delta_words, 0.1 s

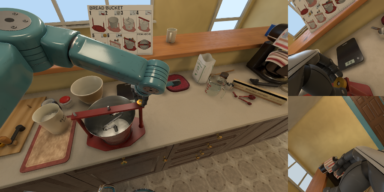R 483 57 354, 8 14 99, 100 0 -8, 40, tips 15 19 124, 21 74 125, 4 74 125. L -14 369 329, 1 100 0, 51 -1 -86, 23, tips 14 -27 125, 24 -64 126, 6 -67 125. Base. Head 5 46. Camera 586, 0 72 70, 100 0 0

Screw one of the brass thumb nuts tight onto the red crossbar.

R left 1 tipaway 0t500501500i500500500m500500500 L left 1 down 2 near 1 tipnear 1 cw 14 close 15t502489497i498505498m500507498
